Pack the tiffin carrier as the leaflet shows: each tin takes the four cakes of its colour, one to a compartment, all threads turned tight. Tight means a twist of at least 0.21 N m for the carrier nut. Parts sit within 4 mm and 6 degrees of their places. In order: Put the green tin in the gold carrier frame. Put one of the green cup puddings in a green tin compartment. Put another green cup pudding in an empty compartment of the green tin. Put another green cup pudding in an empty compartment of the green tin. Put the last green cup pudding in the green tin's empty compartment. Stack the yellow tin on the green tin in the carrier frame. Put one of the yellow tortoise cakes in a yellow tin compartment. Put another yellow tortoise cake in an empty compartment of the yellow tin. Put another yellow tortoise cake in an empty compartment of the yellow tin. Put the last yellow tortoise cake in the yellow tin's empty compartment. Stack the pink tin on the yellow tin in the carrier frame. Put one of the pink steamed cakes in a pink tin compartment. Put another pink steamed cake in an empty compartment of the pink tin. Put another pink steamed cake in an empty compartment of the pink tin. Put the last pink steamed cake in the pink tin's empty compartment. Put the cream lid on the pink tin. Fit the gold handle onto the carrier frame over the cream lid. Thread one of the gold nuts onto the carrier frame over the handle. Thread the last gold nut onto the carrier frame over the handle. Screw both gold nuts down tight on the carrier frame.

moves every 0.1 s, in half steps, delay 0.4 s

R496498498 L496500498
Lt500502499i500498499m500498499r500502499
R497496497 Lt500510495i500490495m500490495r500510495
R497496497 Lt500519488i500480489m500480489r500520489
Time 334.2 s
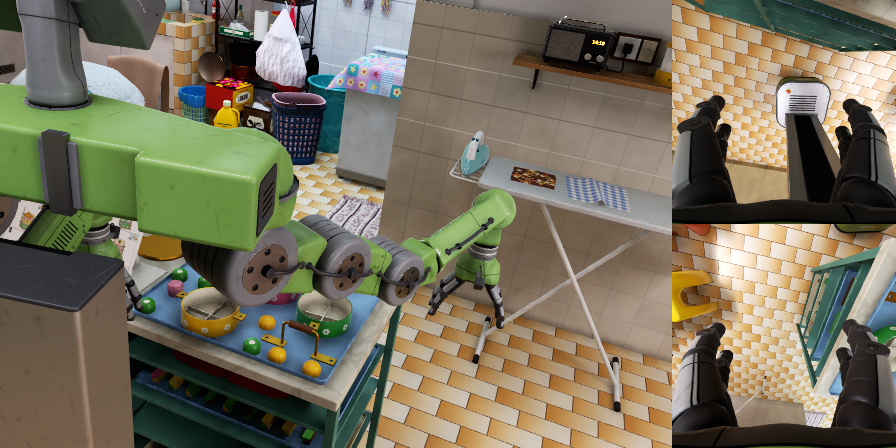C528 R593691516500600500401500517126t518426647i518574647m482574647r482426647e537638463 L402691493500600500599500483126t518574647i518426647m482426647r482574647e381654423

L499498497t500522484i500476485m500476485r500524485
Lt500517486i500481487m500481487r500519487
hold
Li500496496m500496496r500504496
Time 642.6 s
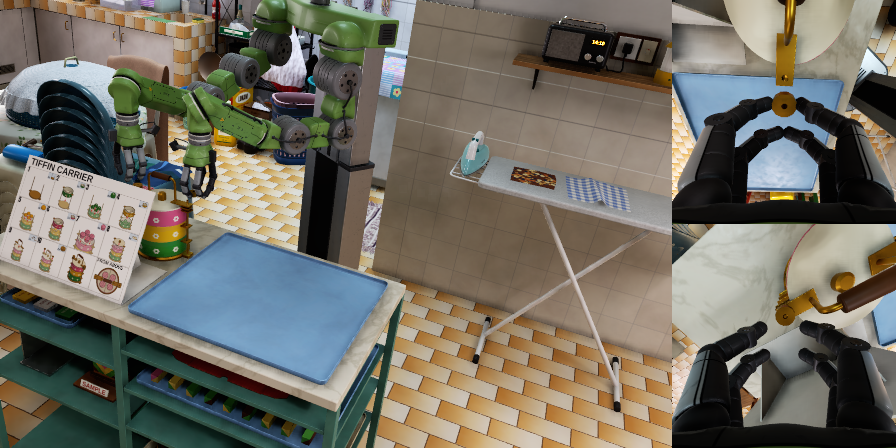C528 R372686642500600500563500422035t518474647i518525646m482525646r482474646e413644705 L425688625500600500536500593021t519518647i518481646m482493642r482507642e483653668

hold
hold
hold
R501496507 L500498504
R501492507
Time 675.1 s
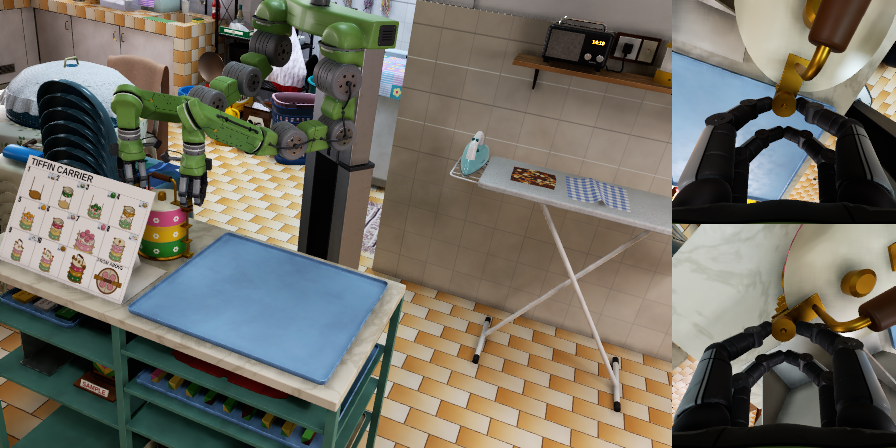C528 R372696643500600500554500416021t519482646i518519646m482506643r482494642e415648707 L420696628500600500514500599020t519518646i518482646m482494642r482506642e482657669

R505496518500586500500i500481493 L489498495499594502500t500489496r500494497
R506498516500582500500t500510496i500486495m500494497r500506497 L488498497499588502500t500492497i500512496m500504498r500496498
R506498511500554500500t500503499i500495499m500498499r500502499 L493498501500558500500t500497499i500504499m500501500r500498500
R503496508500518500500t500499500i500501500m500501500r500499500 L498498504498520499500t500501500i500499500m500499500r500501500
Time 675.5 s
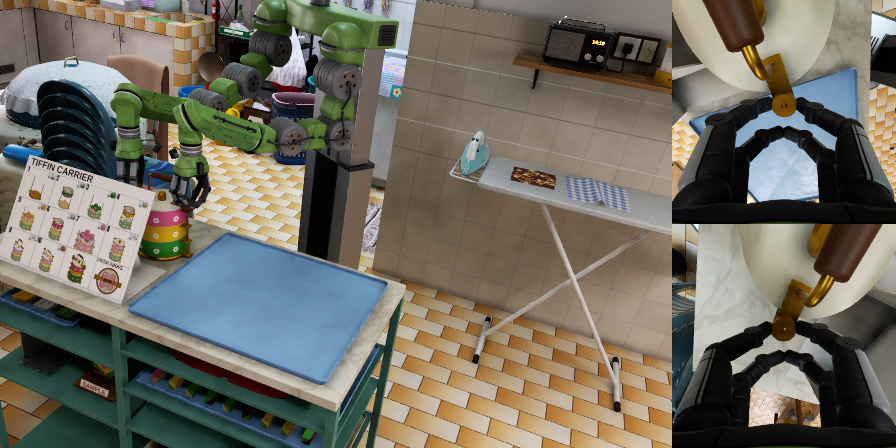C528 R372696646500600500495500400021t518482646i518519646m482506643r482494643e414650708 L419696626501600500573499568021t519518646i518482646m482494643r482506643e481653668

R500498500500472500500t500498500m500501500r500498500 L507498505498468499500i500499500m500499500r500501500
R496498494500432500500t500498500i500501500m500502500r500498500 L513498506500426500500t500502500i500498500m500498500r500502500
R498498490500414500500t500498500i500502500m500502500r500497500 L514498508500406500500t500502500i500498500m500498500r500502500
R500498489500410500500t500495500i500505500m500508501r500492501 L515498511500404500500t500505500i500495500m500492501r500508501e503520503
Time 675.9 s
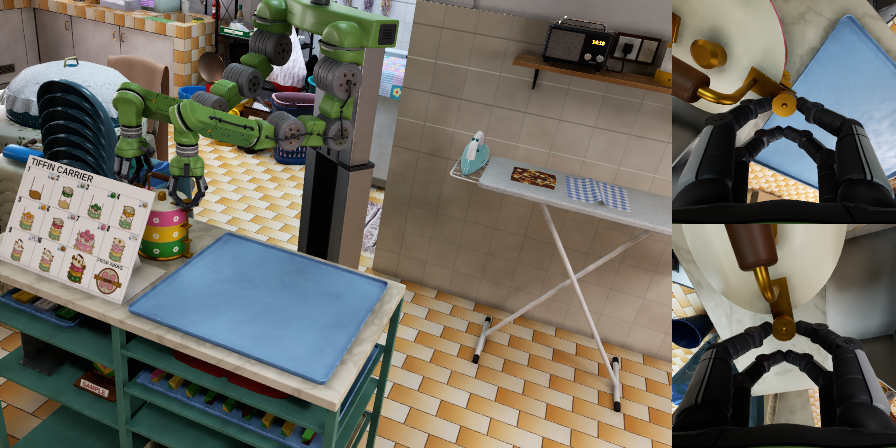C528 R372696648500600500444500417022t518482646i518519647m482506643r482494643e415653710 L417696624500600500599500516022t519519646i518481647m482494643r482506643e479649667

R502498490500412500500t500494500m500513502r500487502 L511498514500406500500t500506500i500495500m500487502r500513502e505518504
R504496491500412500500t500503500i500496500m500506503r500495503 L509498515500404500500t500496500i500504500m500494503r500506503e503518503
R506498492498412499500t500505500e501492492 L508500517500404500500t500495500i500505500e500518504
R508498492498418499500e501496494 L506500516500412500500t500494500i500506500
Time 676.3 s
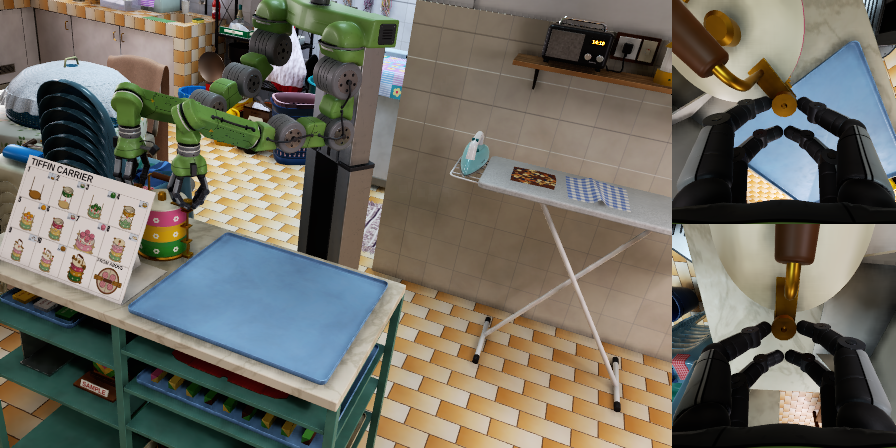C528 R372696646500600500479500402027t518479647i518522647m482508643r482491643e415651709 L418696625500600500583500555027t519522647i518478647m482491643r482508644e480652667

R505498498500452500500t500505500i500494499 L504500511500448500500m500499500r500499500
R501496503500492500500t500503499i500494498m500496499r500503499 L501498503500492500500t500494498i500510497m500507497r500492497
R499498508499536502500t500508497i500487495m500488496r500511496 L500498496500538500500t500489495i500517493m500515494r500485493
R497498512499568502500t500513494i500479491m500481492r500518492 L498498490500574500500t500485493i500522490m500520491r500481491
